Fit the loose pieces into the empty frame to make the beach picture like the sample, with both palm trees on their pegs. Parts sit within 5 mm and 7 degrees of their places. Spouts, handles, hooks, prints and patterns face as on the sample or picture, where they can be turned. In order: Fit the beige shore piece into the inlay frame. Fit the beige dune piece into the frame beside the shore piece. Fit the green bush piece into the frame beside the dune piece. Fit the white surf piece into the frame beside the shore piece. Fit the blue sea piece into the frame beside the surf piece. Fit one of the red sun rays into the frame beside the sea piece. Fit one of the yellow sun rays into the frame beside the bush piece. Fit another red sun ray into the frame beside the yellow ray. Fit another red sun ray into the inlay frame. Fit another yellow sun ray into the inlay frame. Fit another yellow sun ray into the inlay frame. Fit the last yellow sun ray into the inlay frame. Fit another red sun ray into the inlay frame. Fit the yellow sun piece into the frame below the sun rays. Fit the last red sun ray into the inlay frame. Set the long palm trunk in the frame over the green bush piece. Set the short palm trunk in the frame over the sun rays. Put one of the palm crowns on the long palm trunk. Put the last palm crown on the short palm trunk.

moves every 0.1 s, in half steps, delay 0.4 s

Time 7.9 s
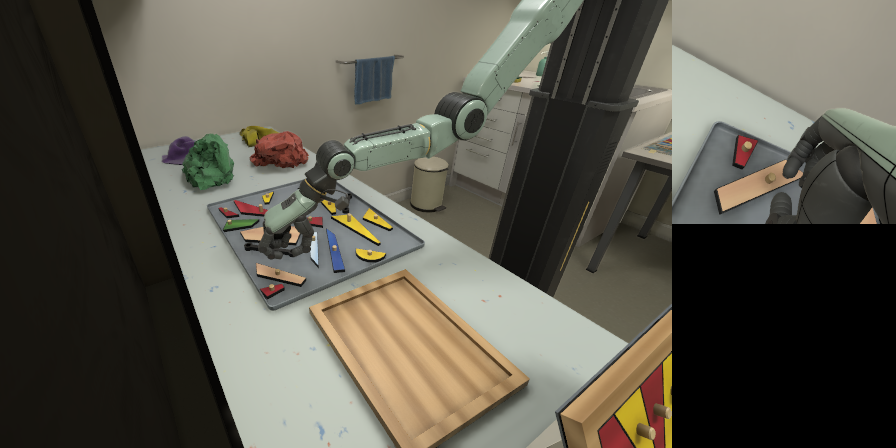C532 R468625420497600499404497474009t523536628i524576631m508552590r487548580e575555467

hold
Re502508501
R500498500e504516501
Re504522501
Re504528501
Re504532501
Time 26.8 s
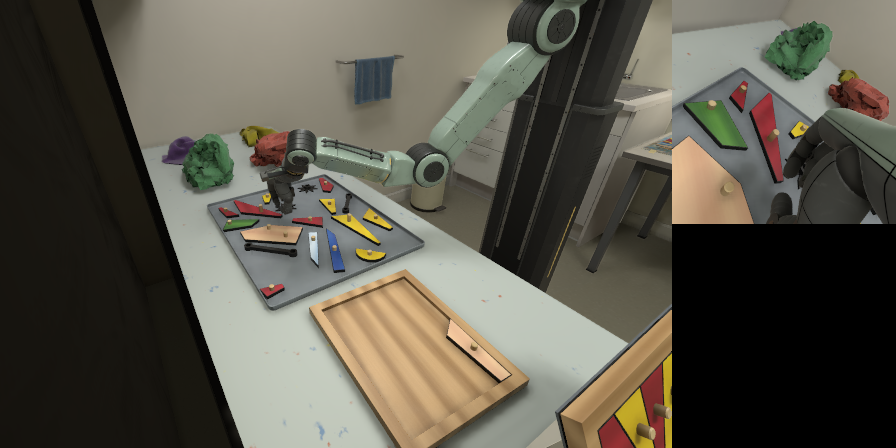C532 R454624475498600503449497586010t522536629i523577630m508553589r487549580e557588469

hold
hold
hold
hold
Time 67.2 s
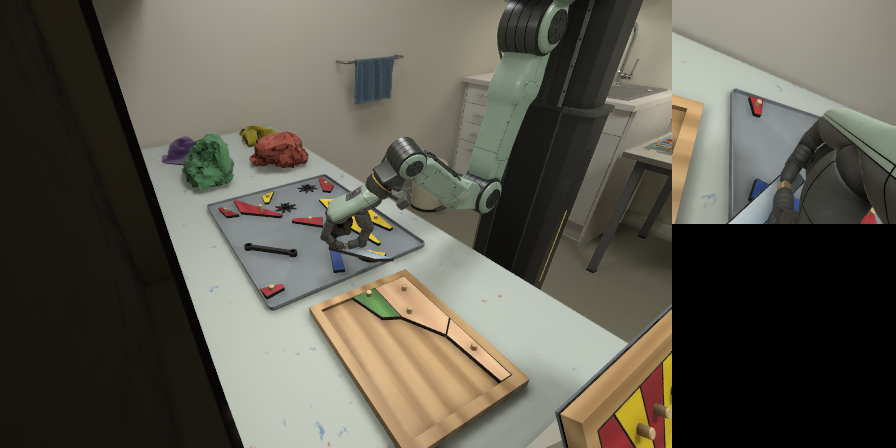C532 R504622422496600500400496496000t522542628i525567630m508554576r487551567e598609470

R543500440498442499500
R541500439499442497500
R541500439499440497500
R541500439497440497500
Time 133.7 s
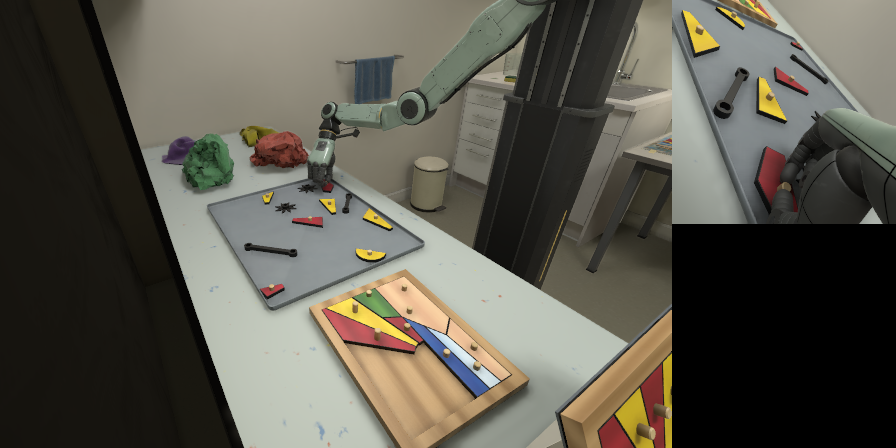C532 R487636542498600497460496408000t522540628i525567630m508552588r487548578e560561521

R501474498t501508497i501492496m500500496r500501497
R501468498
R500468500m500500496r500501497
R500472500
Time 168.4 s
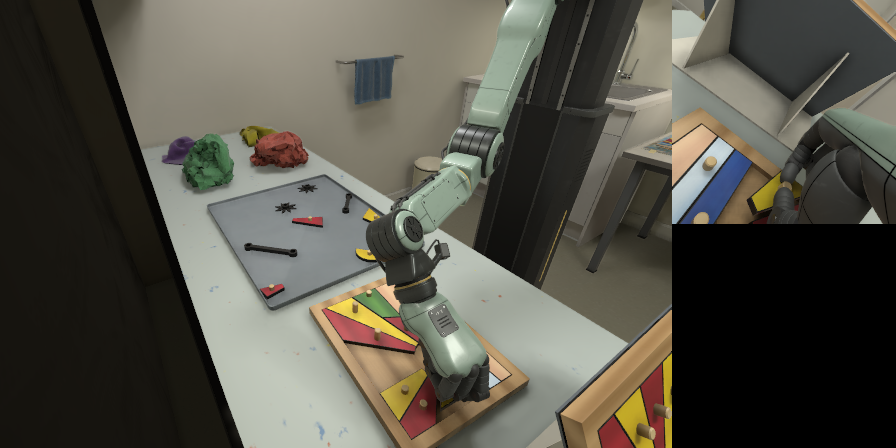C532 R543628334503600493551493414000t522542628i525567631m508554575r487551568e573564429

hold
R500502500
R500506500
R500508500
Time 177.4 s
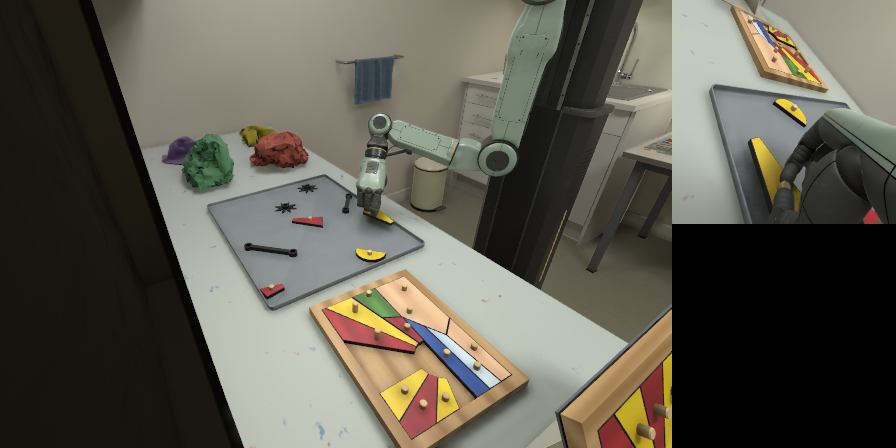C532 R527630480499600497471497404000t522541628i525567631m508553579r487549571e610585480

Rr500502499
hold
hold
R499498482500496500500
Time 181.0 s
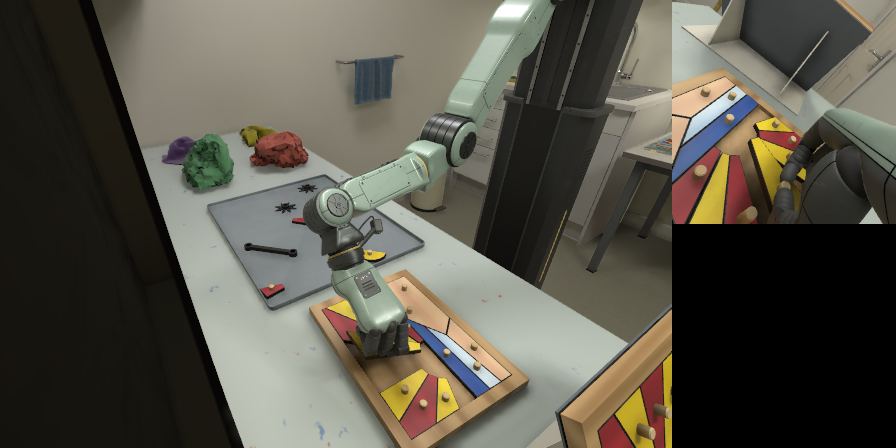C532 R517627353504600495553493415000t522541628i525567631m508554576r487552567e559559435

R500500500
hold
hold
R500500500
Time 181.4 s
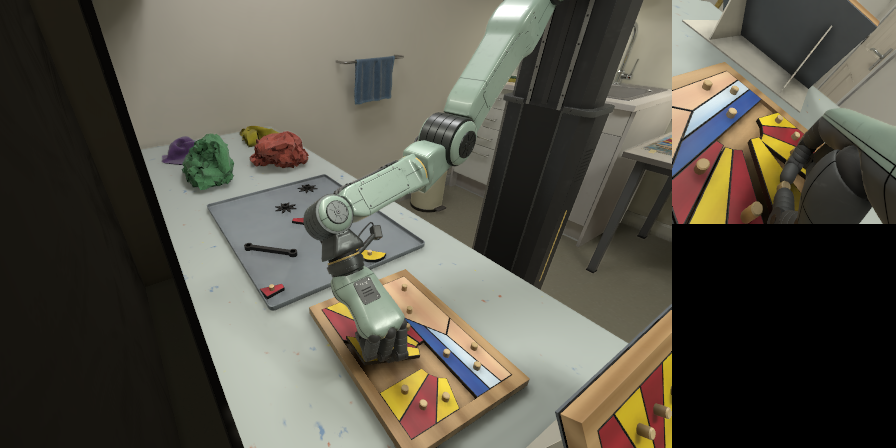C532 R517630353503600494553493415000t522541628i525567631m508554576r487552567e559558434

R500504500500498500500t502508497i501492495
R500508500
R500510500
R499510502
R499510502
R500510500
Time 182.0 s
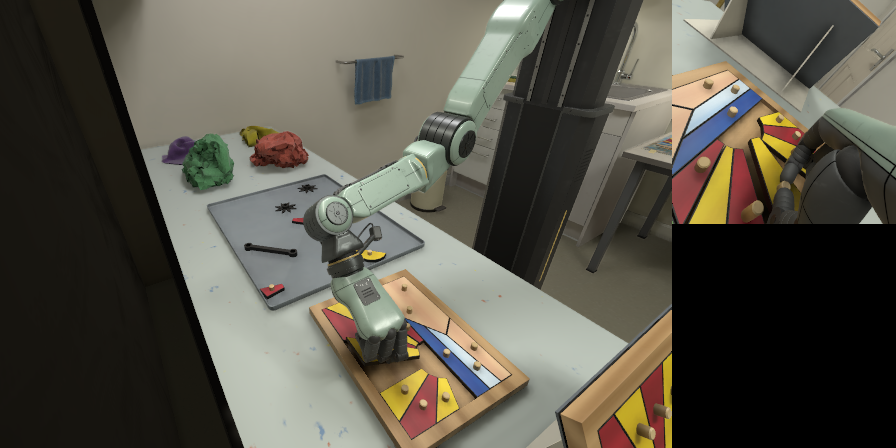C532 R517630353503600494553493416000t522541628i525567630m508554576r487552567e559558434

R497506501
R494504504
R493502506
R497502503
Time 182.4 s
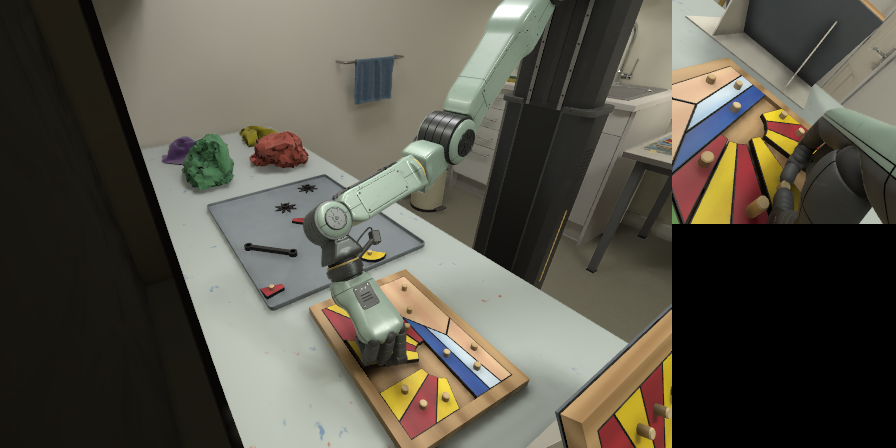C532 R517633353503600494554493416000t522541628i525567630m508554576r487552567e558557434

hold
hold
R500498500t501506498i501494497
R500496500t501502499i501497499
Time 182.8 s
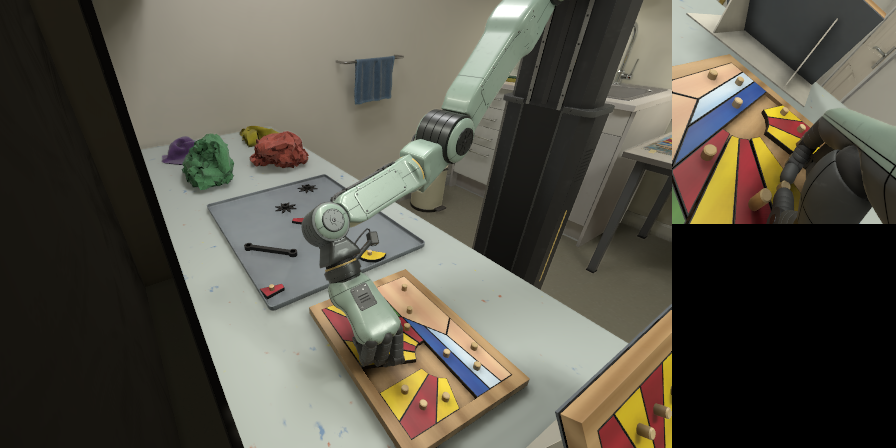C532 R516634354503600494554493416000t522541628i525567630m508554576r487552567e557557434

Rt500499500i500501500
hold
hold
Rt500499500i500501500
Rt500497500i499503500
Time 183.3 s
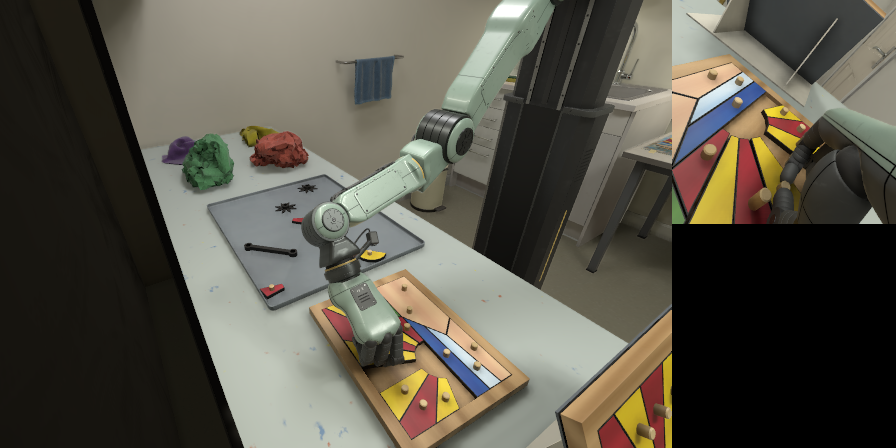C532 R516634354503600494554493416000t522541628i525567630m508554576r487552567e557557434

R500492500t500493499i499508499m500499503r500499503
R500482500t500495500i499508500m500499508r500498506
R500474500t500498500i499505500m500499510r500499506
R499470502t500502501m500499508r500499507
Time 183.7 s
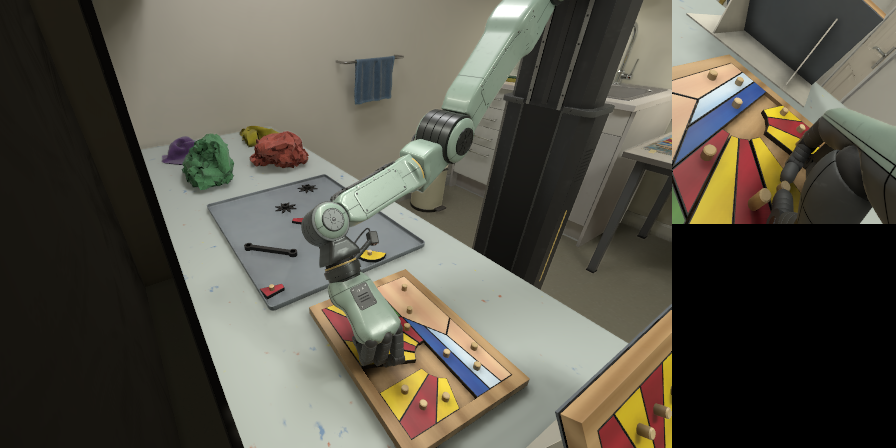C532 R516633354503600494554493416003t522539629i525569631m508554576r487552567e557557434

R495474517m499500506r500499506
R490480535r500498505
R481486555
R473488573r500499502
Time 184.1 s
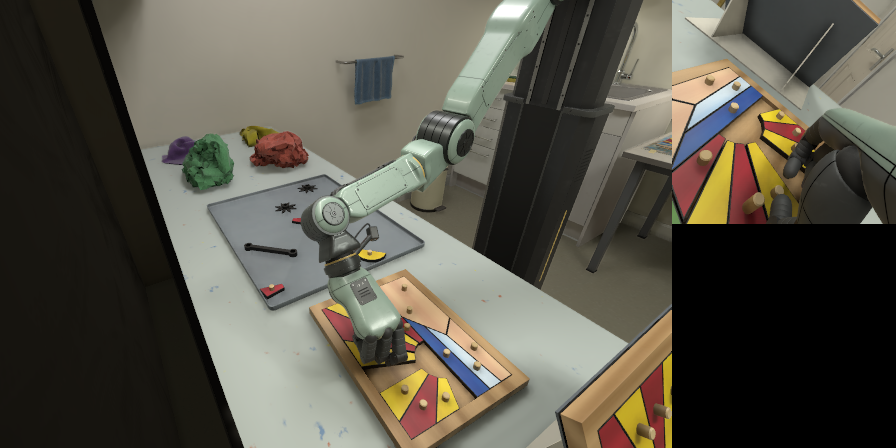C532 R516630354503600494553493416011t522534628i523577630m508552583r487550572e558558434

R466492585500502500500m500500501
R462494590502502501500
R459496591503502499500
R459496591503502499500
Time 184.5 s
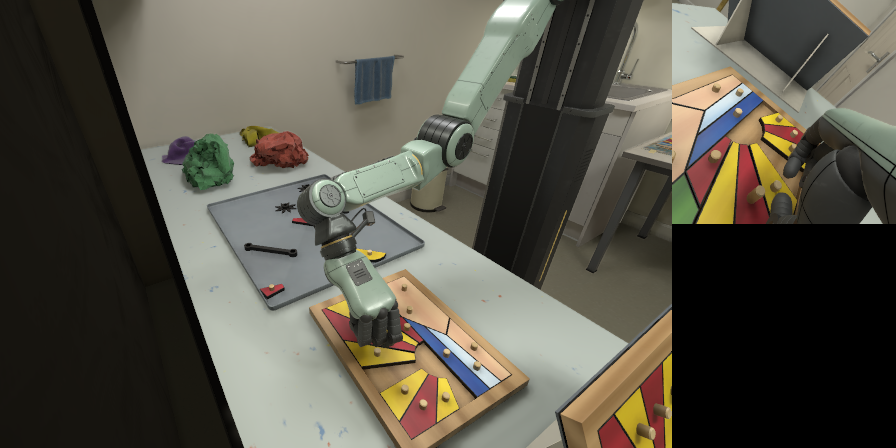C532 R514625361503600494553493416010t522536629i523577630m508552589r487549579e559561440

R459496591
R459498591504500502500
R456500592
R457500590
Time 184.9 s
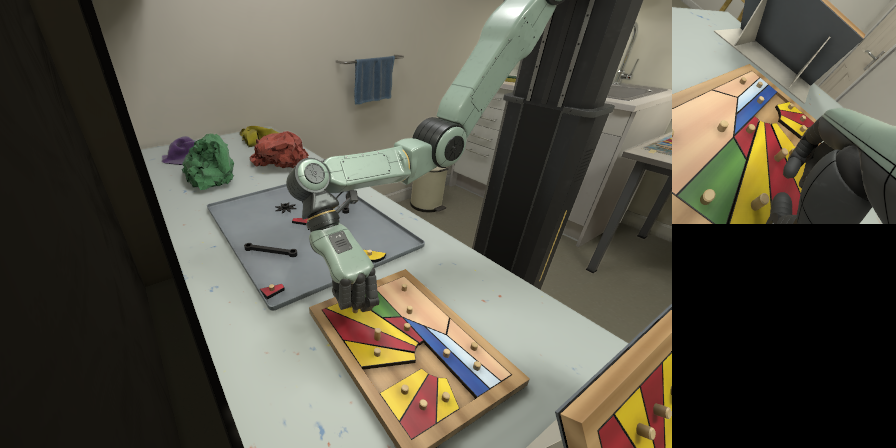C532 R505623381503600494552493415009t522536629i523577631m508552589r487548580e558565450

R459500591503502499500
R461500592504502500500
R463500593
R465500594
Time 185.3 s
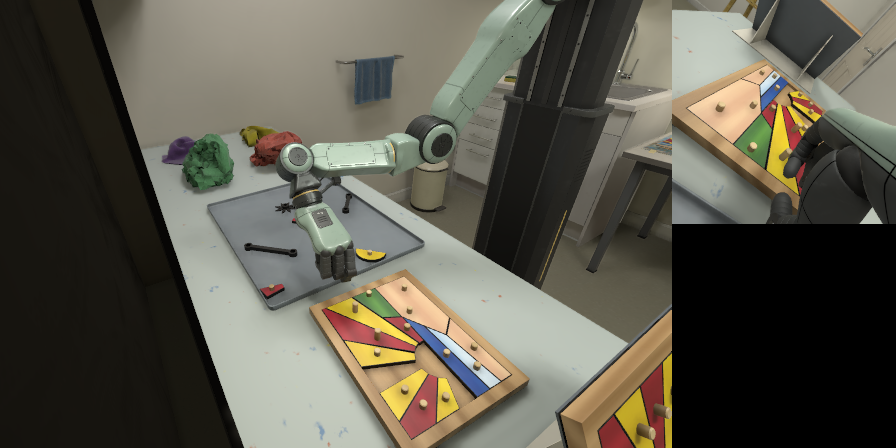C532 R496623402502600495552495415009t522536629i523577631m508552589r487548580e555566458

R466502594
R468502595
R473504595502498501500
R478504597
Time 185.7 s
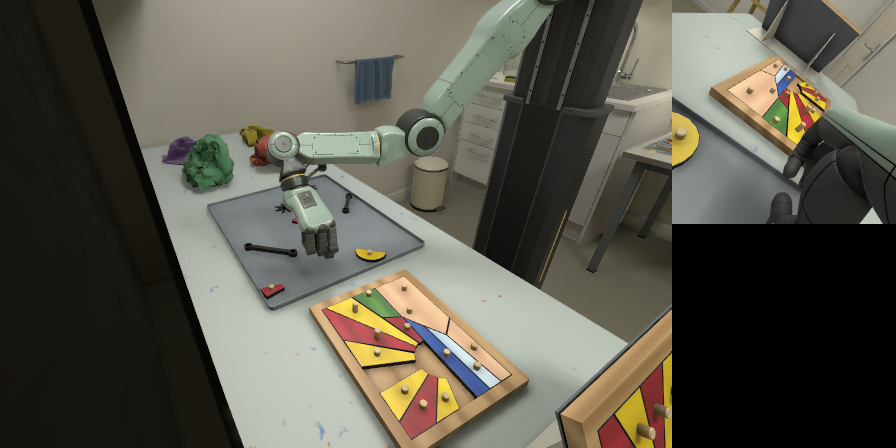C532 R487623423502600496551495414009t522536629i523577631m508552589r487548580e550564466

R482504599502498501500
R487506597
R491508592502498501500
R496510581502496501500
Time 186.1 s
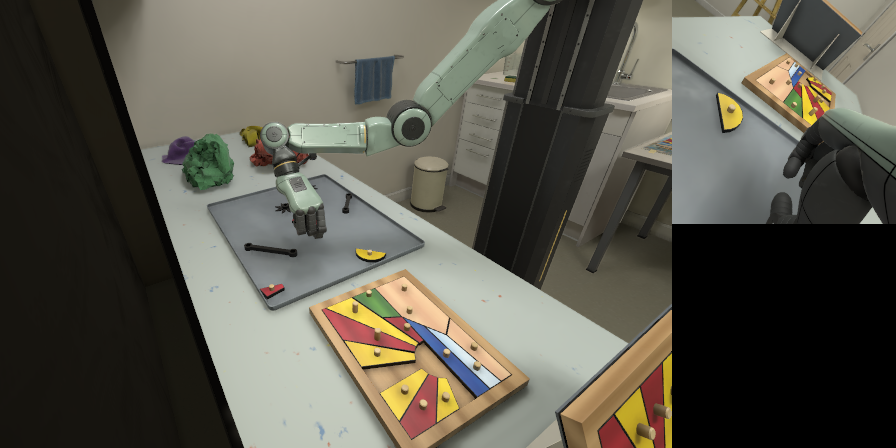C532 R480624444502600496551496414009t522536629i523577631m508552589r487548580e544560475

R499510565
R499510548
R501510529
R502508516
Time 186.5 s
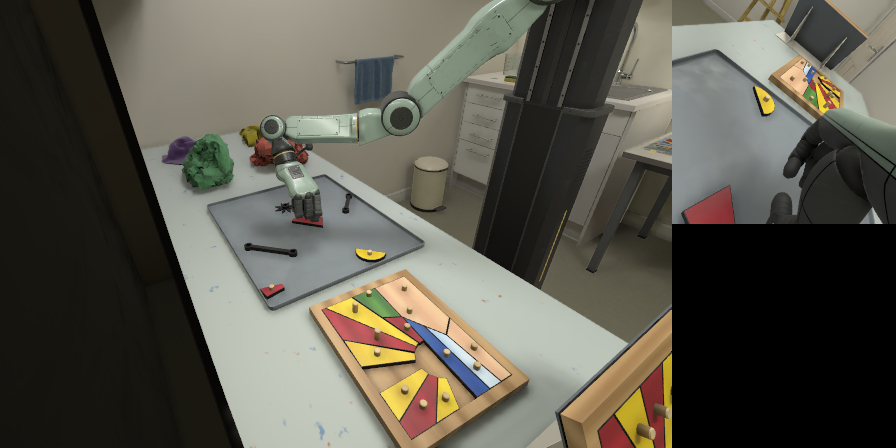C532 R477625466502600496553496415009t522536629i523577631m508552589r487548580e540556485

R501504507
hold
R498500499500498500500
hold
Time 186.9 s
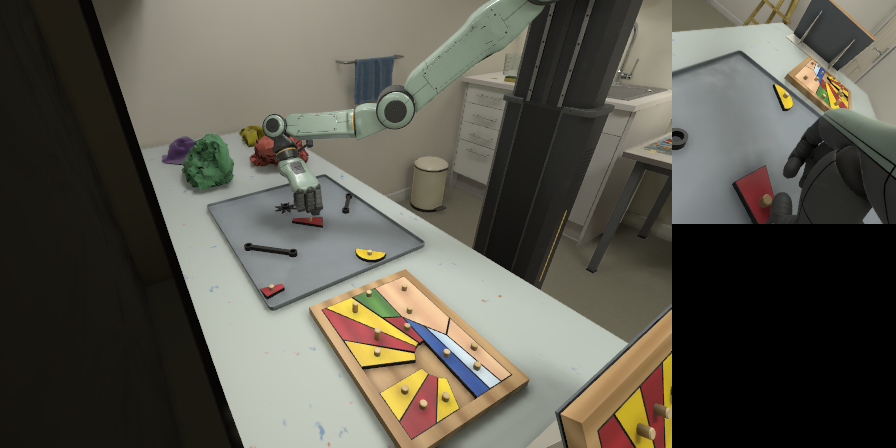C532 R477627477502600496554496416009t522536629i523577631m508552589r487548580e539554490

hold
R503510499
R503520499
R501526498
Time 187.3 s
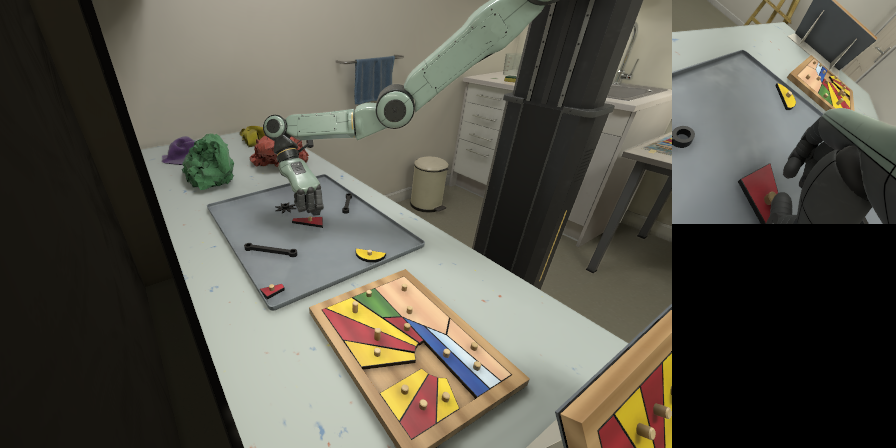C532 R477628478502600497554496416009t522536629i523577631m508552589r487548580e538554491

R499526497
R500522500
R500516500
R500510500
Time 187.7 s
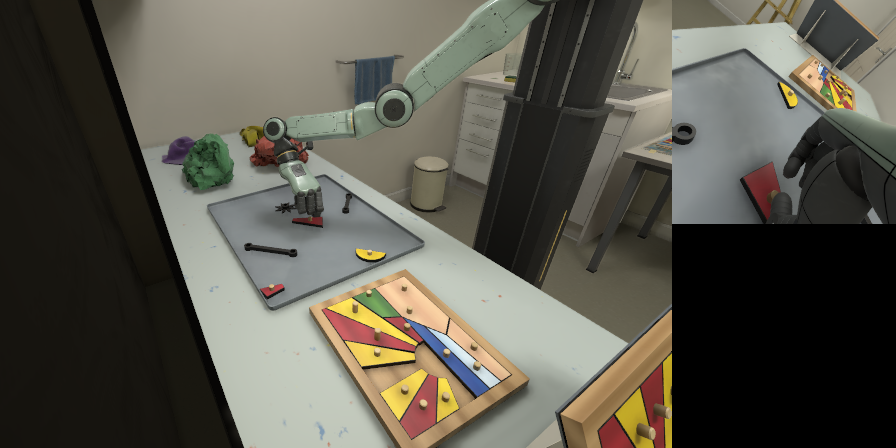C532 R477630478502600497554496416009t522536629i523577631m508552589r487548580e537553491

R500504500
R500502500500502500500
hold
R500500500
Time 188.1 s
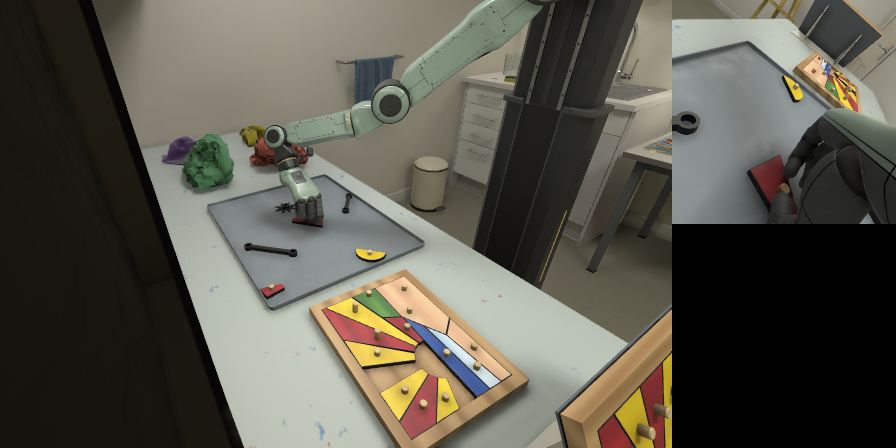C532 R477635478502600497554496416009t522536629i523577631m508552589r487548580e535550491

Rt500499500
Rt500501500i500498500
Rt500504500i500495500
hold
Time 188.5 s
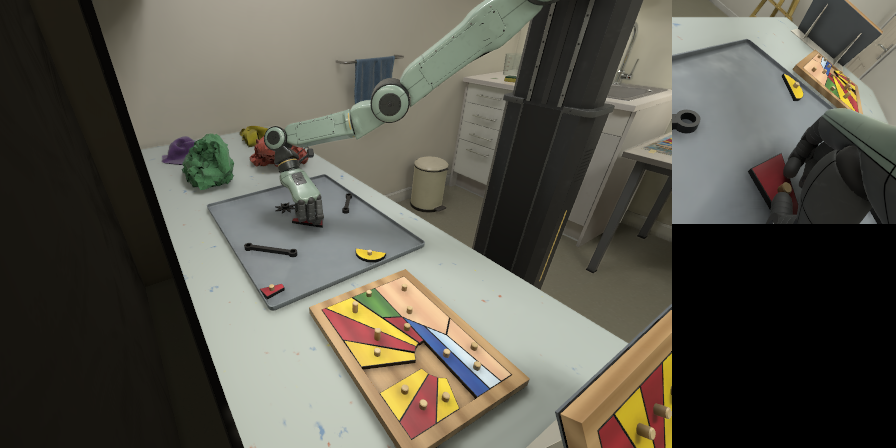C532 R477636478502600497554496416009t522536629i523577631m508552589r487548580e535550491

Ri501495500
Ri501495500
Rt500501500i501495500
Rt500503500i500495500
Rt500499500i500499500
Rt500503498i500497498m500500499r500500499
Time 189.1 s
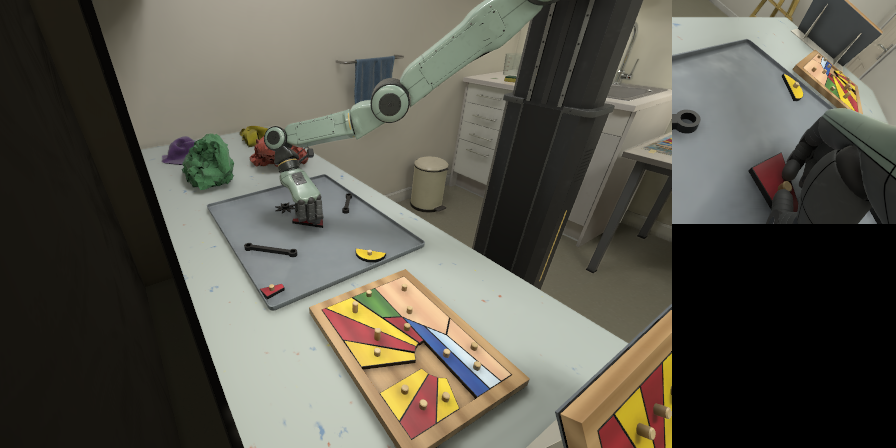C532 R477636478502600497554496416003t522540629i524572631m508552589r487548580e535550491

Rt501506496i501494496m500500496r500500496
Rt501508496i501493496
R500496500m500500496r500500496
R500490500t501508497i501492497m500500496r500500497
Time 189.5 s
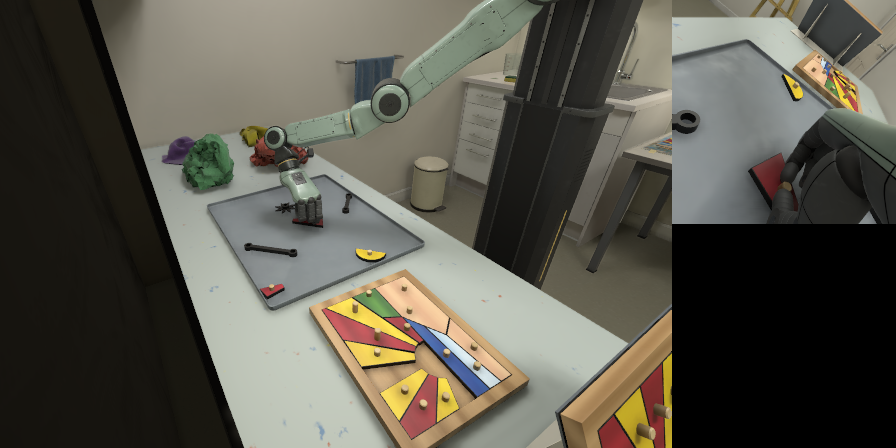C532 R477636478502600497554496416001t522540629i525568631m508552589r487548580e535550491

R500484500r500500497
R500478500t501508497m500500496r500500497
R500472500m500500496r500501497
R503466499
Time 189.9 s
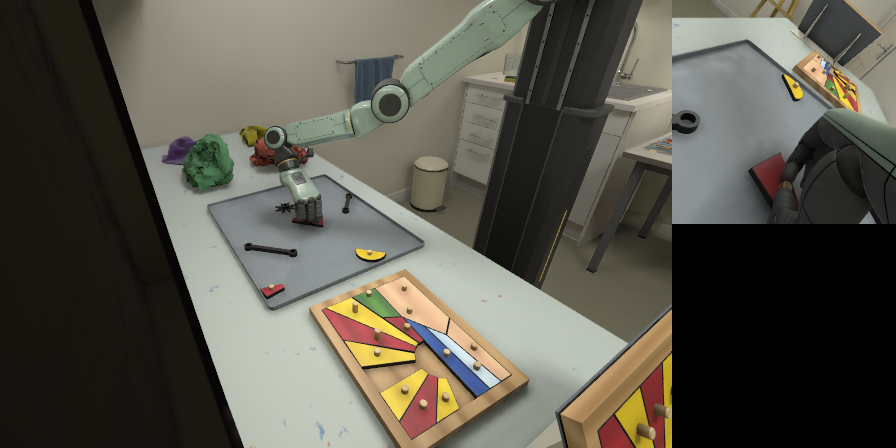C532 R477635478502600497554496416000t522541628i525567630m508552585r487548575e535550491

R503468499m500500497r500501497
R500476500
R498482499m500501498r500501498
R500488500
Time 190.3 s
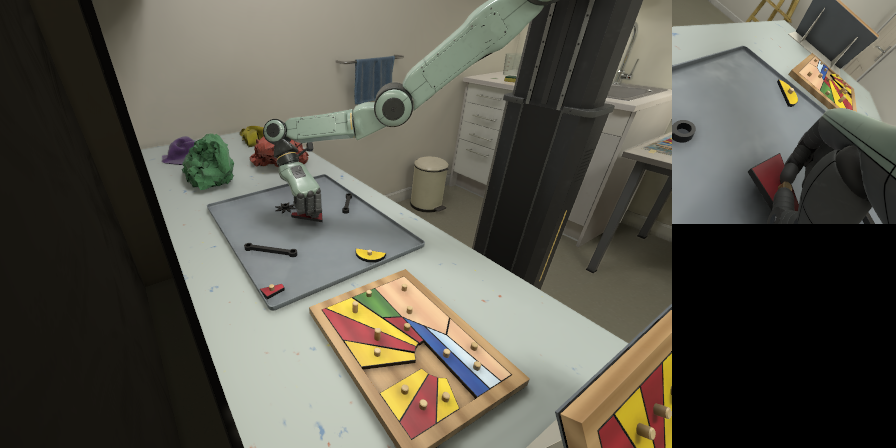C532 R477630478502600497554496416000t522541628i525567631m508552580r487549571e537553491

Rm500502498r500502499
hold
hold
R503498488500506500500
